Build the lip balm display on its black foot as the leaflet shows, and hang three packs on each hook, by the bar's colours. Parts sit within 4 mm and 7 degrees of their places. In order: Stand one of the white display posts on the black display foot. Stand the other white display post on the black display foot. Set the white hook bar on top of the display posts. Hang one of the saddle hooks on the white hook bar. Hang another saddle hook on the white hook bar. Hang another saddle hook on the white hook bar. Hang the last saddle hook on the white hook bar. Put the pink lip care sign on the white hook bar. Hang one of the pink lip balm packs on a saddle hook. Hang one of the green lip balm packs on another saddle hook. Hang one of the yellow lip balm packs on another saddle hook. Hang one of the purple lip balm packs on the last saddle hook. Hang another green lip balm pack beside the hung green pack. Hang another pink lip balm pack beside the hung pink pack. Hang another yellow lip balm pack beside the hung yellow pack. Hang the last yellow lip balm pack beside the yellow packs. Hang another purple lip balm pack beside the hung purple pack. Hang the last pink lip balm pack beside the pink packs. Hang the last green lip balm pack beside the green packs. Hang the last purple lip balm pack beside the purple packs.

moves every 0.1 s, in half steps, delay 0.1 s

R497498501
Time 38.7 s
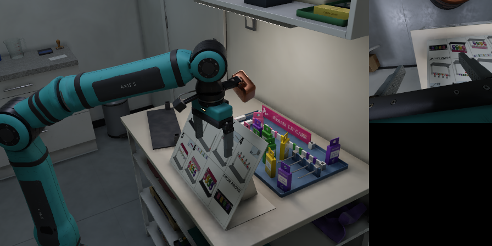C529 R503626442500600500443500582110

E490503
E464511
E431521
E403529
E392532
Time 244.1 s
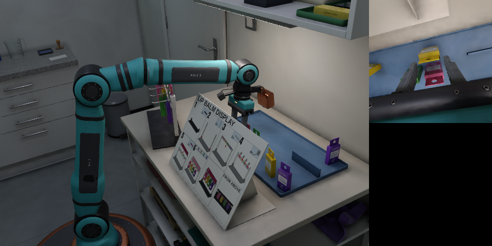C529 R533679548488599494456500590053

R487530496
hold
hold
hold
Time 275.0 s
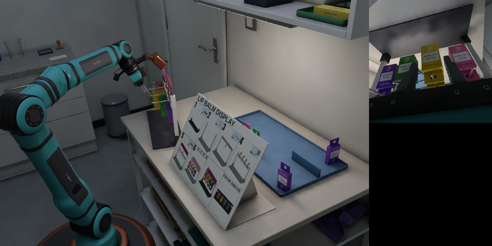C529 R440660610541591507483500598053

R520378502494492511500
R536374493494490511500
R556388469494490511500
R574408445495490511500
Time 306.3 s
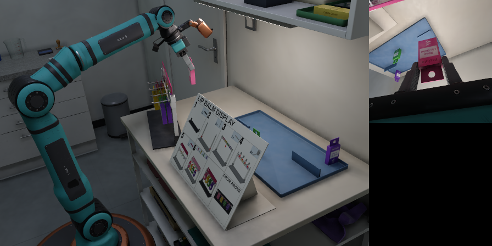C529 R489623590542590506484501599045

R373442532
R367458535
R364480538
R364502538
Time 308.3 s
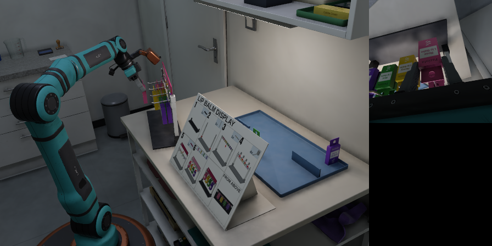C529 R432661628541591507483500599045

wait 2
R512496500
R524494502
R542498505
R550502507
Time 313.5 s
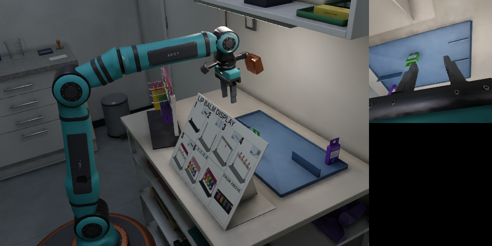C529 R527649552505600502457501590053

R569578433497496505500
R565576440498496504500
R554568453
R540556469499498502500
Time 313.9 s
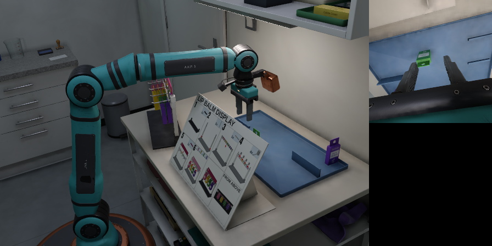C529 R540662540501600501455500589053

R522534484
R508514493
hold
hold
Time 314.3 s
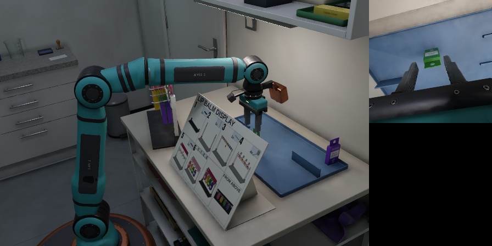C529 R545670536500600501455500589053

hold
hold
hold
R496496503
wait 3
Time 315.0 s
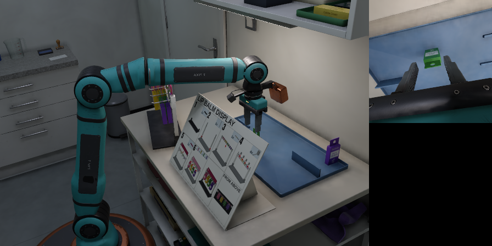C529 R545670536500600500455500589053

hold
R503514504
R507532508500502500500
R514550512500504500500
R516558513
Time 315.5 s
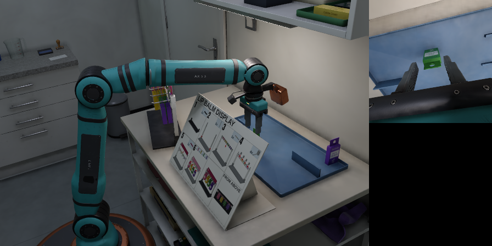C529 R546673537500600500455500589053

R515556510
R513548509
R508530506
R503514504
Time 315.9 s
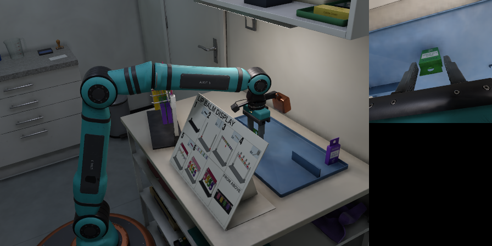C529 R549683538500600500456500590053

hold
hold
R497496501500500500491
hold
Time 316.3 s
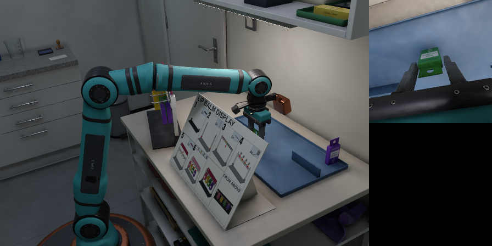C529 R550684538500600500456500590051

hold
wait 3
R502486510498504499500
R510476525498506499500
R524472556500514500500
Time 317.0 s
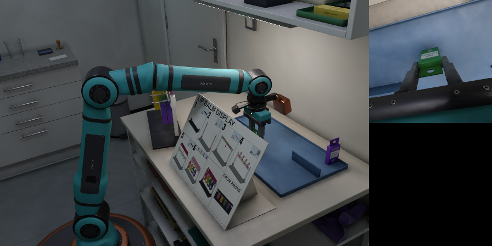C529 R550684539500600500456500590045

R539476587500520500500
R549484610500526500500
R553492619500528500500
R550500614501528498500
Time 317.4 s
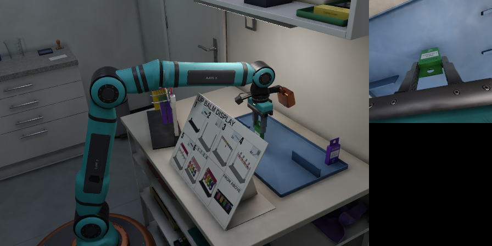C529 R556680551500600500466500594045

R544508600501526498500
R533516575501520498500
R521522552
R511518527502506500500
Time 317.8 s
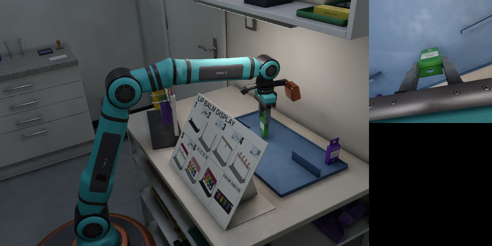C529 R564681568500600499481501598045

R502508513
hold
hold
hold
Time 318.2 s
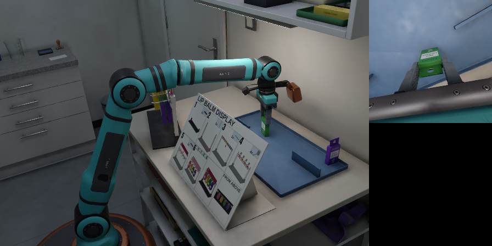C529 R565684571500600500483500599045

R498498500500500500508
hold
hold
hold
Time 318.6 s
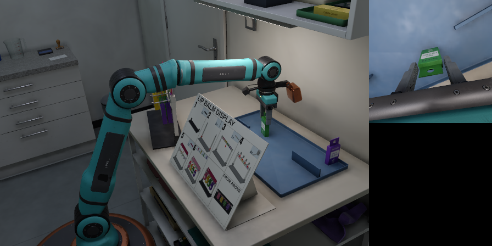C529 R565684571500600500483500599053

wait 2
R498496502499500492500
R498496502501500482500
R496496501505500468500
R496498499507500459500
R496496499508500453500
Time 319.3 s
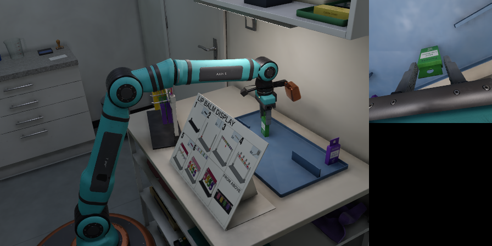C529 R566684572508600501483500599053

R498496500508500453500
R498496502507500459500
R498496500506500466500
hold
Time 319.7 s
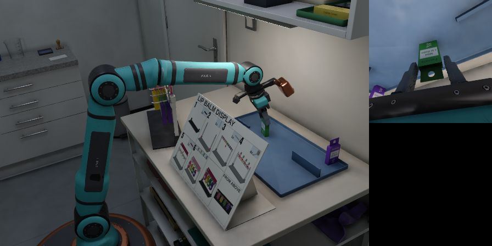C529 R565684572533594505483500599053

R498496502502500490500
hold
hold
hold
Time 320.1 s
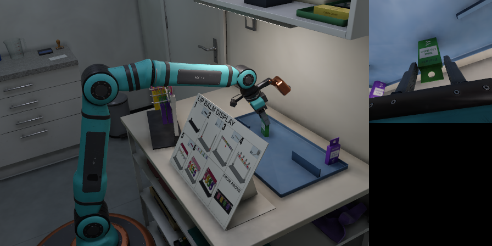C529 R565684572542591507483500599053

R496498499500500500490
hold
hold
hold
R498496500
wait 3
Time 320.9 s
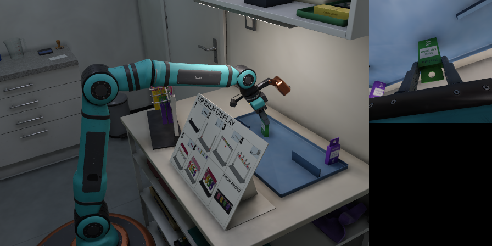C529 R565684572541591507483500599045

R498476500
R496452501
R486418502
R471398505
R452388508
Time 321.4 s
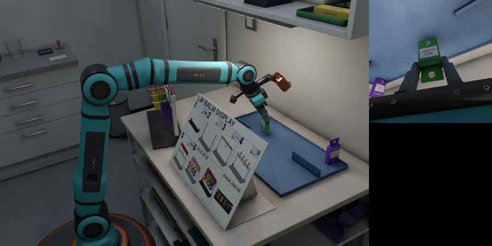C529 R565678572541591507483500599045

R435390511
R419396513
R406402515
R396410515
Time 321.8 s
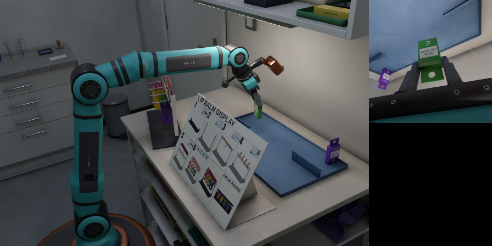C529 R556660573542591507483500599045

R390414518
R383418519
R379420518
R377422518
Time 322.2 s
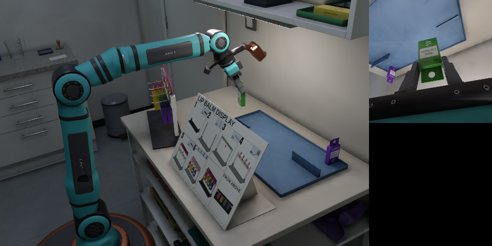C529 R538646576542591507483500599045

R379422518
R379422518
R379422520
R377424518
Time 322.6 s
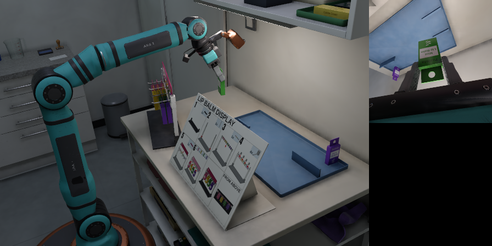C529 R518633579542591507484500599045

R377426518
R374430515
R372436515
R367446510
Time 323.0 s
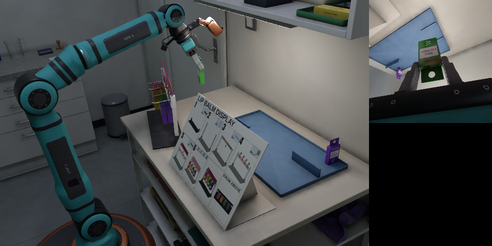C529 R498621582542591507484500599045

R365458508
R360472503
R358488501
R359508495
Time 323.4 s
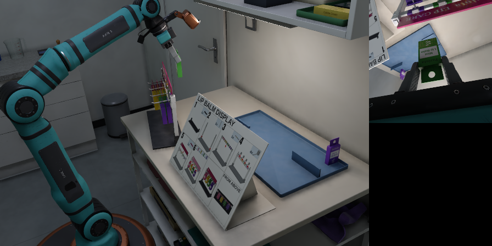C529 R475613584542590507484500599045

R362526491
R369550492
R381572498
R403596508
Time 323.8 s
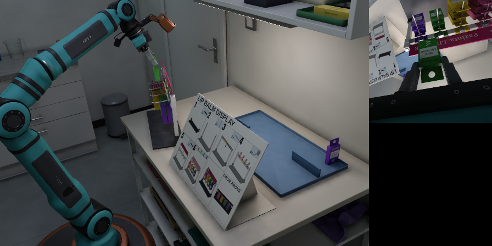C529 R452616583542590507484501599045

R428614516
R457628525
R479634529
R493630531
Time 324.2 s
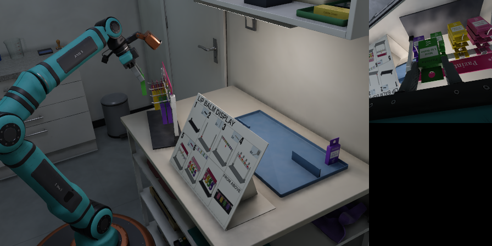C529 R439633585542590507484500599045

R497620528
R500600522
R503578517
R505548509
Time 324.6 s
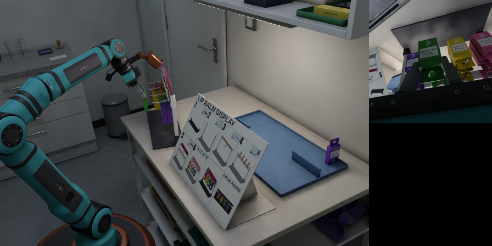C529 R438654590542591507484500599045

hold
hold
hold
hold
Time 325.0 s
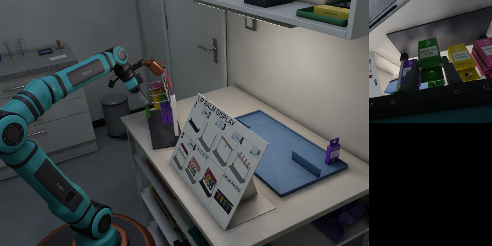C529 R439661591542591507483500599045

hold
hold
R498498498
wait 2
R510498500
R522496502
R538500504
R545504508
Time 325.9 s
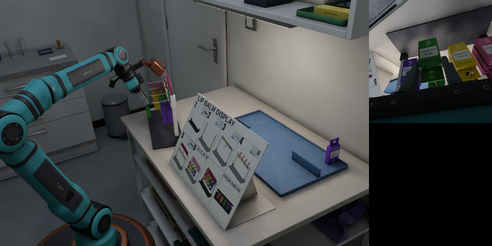C529 R441661591542591507483500599045

R545508508
R539506507
R526504502
hold
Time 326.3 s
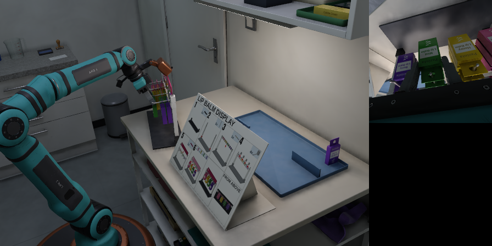C529 R448662593541591507483500599045

hold
hold
R498496500500500500508
hold
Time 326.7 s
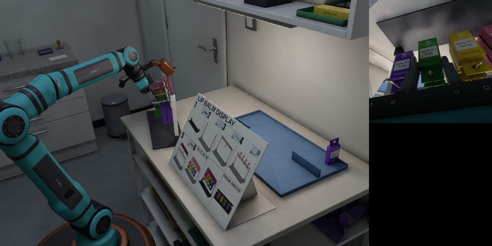C529 R450662593541591507483500599045

R498498500
hold
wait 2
R477498494
R455496490500498498500
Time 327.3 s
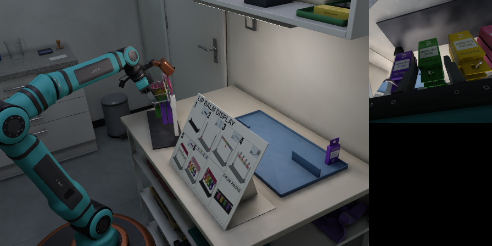C529 R450662593541591507483500599053

R439484490500494498500
R445466491502488498500
R474436499502478500500
R507408505504466499500
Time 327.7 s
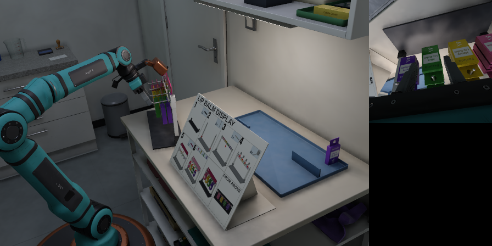C529 R442660592542590508481500598053

R540388513504460499500
R562382518505456497500
R580386520505454498500
R593394522506454496500
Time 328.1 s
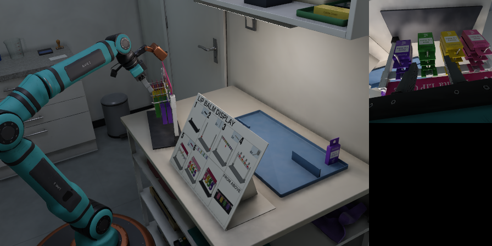C529 R446644593539590519461498592053

R607406523506456496500
R617422526505458496500
R627442528505460496500
R630458526505462497500
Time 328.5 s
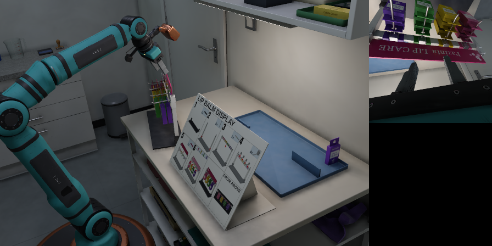C529 R463627597534589531438496578053

R613474521504470498500
R589486516503478497500
R551494508501488499500
hold
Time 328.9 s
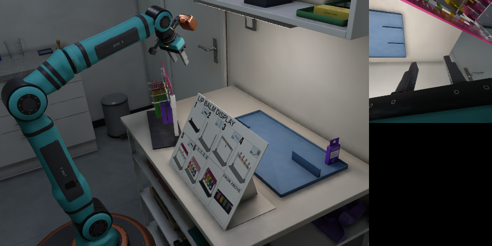C529 R482622601528588539424496565053

hold
hold
hold
hold
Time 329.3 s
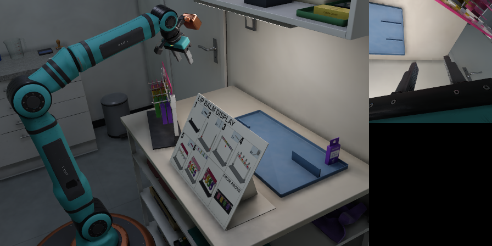C529 R485622602528587540423496563053

B500499500
B499493500
B498485500
B496475500
B495467500
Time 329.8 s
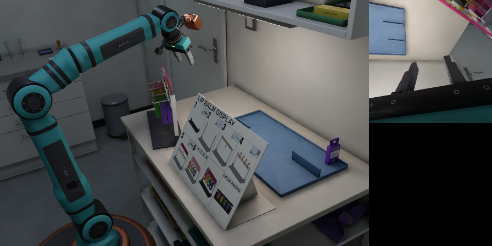C529 R487622599528587540423496563053

B494460500
B494453500
B493446500
B492440500
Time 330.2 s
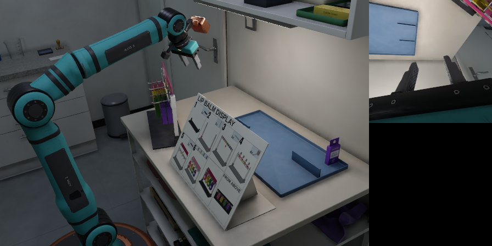C529 R494622584528587540423496563053

B491435500
B490431500
B490428499
B489426499
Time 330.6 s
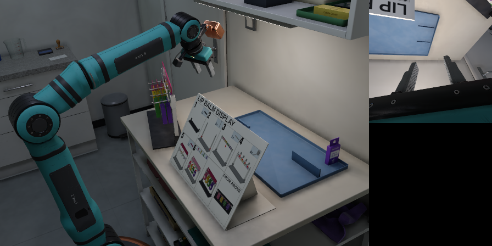C529 R506622559528587540423496563053

B489424500
B489424500
B490425500
B490427500
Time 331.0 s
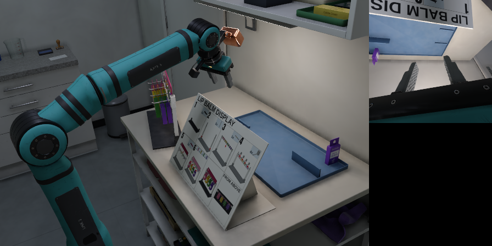C529 R520622531528587540423496563053

B490429500
B490433499
B491437499
B492443500
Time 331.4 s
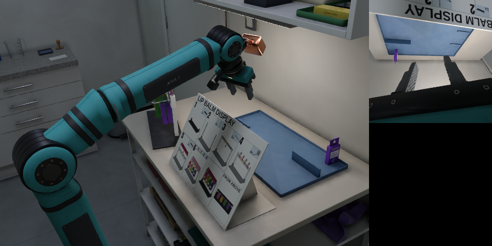C529 R533622505528587540423496563053

B493449500
B494456500
B495463500
B496471500
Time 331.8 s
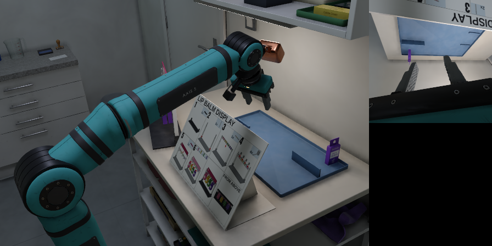C529 R542622487528587540423495563053

B497479500
B498488500
hold
hold
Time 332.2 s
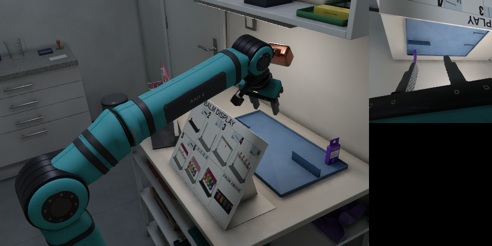C529 R546622480528587540423495563053

hold
hold
hold
R517508504502492499500
R537522514502484499500
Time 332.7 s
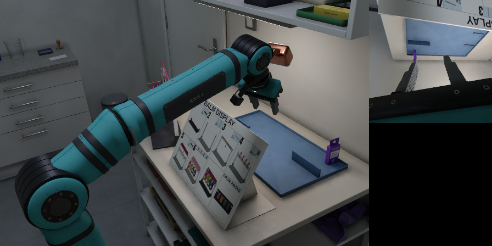C529 R545622481528587540423496563053

R570542526503472497500
R595556536503462498500
R609564541505454497500
R613566543505450497500
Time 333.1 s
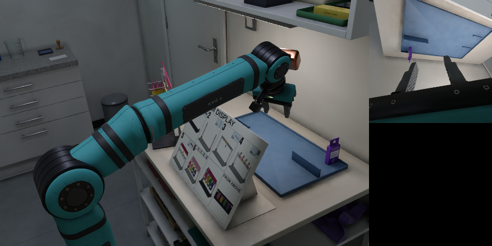C529 R557629485522587545413496549053

R612566541505450497500
R611566540506450498500
R611566540508450497500
R612568541508450498500
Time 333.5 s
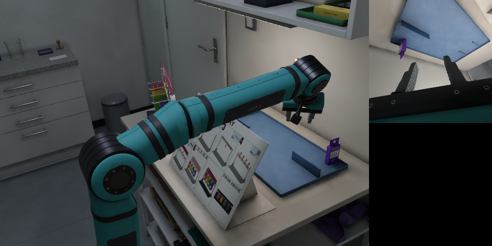C529 R576641492508585552403496522053

R611568540507452497500
R609568540506452497500
R608566540506452496500
R605566537504454498500
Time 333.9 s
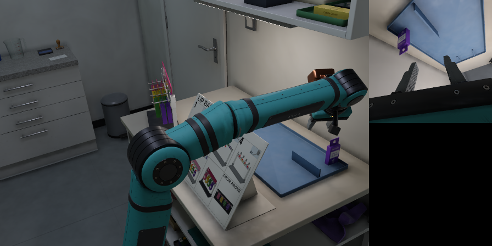C529 R595652499494583556400497493053

R599566536504456496500
R589566536504460499500
R571562531505468497500
R549552525502478499500
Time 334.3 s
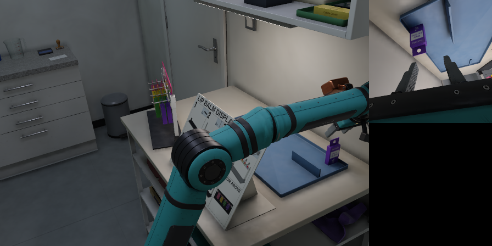C529 R612664506481582554405499468053

R526532516503488499500
hold
R501502503
R497500501500500500500
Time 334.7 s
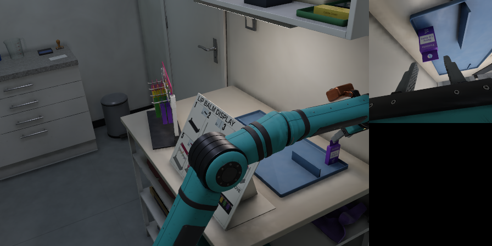C529 R617670508477581554408500461053

hold
hold
hold
R496512505
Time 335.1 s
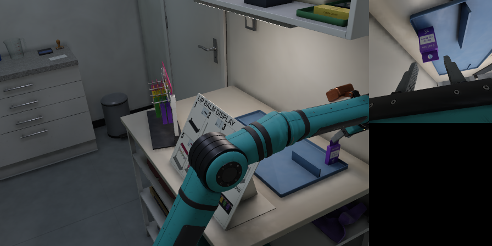C529 R617670508477581554408500461053

R493530512
R492550518
R491558522
R490556519
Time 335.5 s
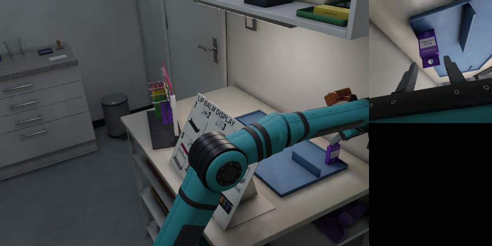C529 R617676510477581554408500461053

R490548518
R493530510
hold
hold
